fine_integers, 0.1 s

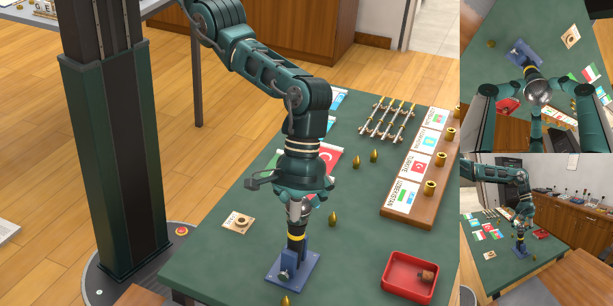R 619 -123 181, -13 26 -96, -45 85 29, 45, tips 0 -28 152, 28 16 152, -28 16 152. Camera 1041 -801 870, -54 61 -58, 75 66 -1
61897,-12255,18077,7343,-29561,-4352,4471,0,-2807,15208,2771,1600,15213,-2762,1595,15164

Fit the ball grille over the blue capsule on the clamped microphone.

61730,-12194,17868,-678,-31160,-4521,3018,0,-1196,14538,546,343,14239,-670,799,14320
